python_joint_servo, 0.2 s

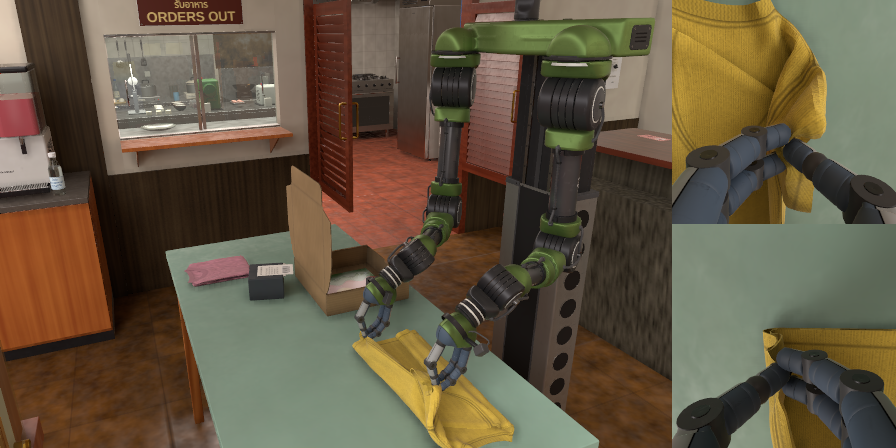R joints -43 2 92 -47 -54 -121, 512 45 56, 33 -1 -95, -94 3 -33, 0, tips 0 -5 145, 12 4 146, -12 5 146. L joints 25 -12 113 30 -49 145, 498 346 101, 33 -1 -94, 94 -2 33, 0, tips 0 8 145, 12 -3 147, -12 -4 147. Torso joints 692. Base. Camera 1082 1131 805, -38 -86 -34, -91 42 -2
right.servo_j([-0.745, 0.037, 1.597, -0.826, -0.948, -2.113])
right.gripper.move(0.000)
right.move_thumb(0.000, -0.005, 0.145)
right.move_index(0.012, 0.004, 0.146)
right.move_middle(-0.012, 0.005, 0.146)
left.servo_j([0.433, -0.203, 1.971, 0.526, -0.856, 2.529])
left.gripper.move(0.000)
left.move_thumb(0.000, 0.008, 0.145)
left.move_index(0.012, -0.003, 0.147)
left.move_middle(-0.012, -0.004, 0.147)
torso.move(0.692)
base.move(0.000, 0.000, 0.000)

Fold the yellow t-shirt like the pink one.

right.servo_j([-0.778, 0.001, 1.604, -0.920, -0.926, -2.020])
right.move_thumb(0.000, 0.023, 0.128)
right.move_index(0.012, -0.018, 0.134)
right.move_middle(-0.012, -0.017, 0.135)
left.servo_j([0.473, -0.277, 1.989, 0.639, -0.778, 2.408])
left.move_thumb(0.000, -0.020, 0.128)
left.move_index(0.012, 0.019, 0.133)
left.move_middle(-0.012, 0.019, 0.134)
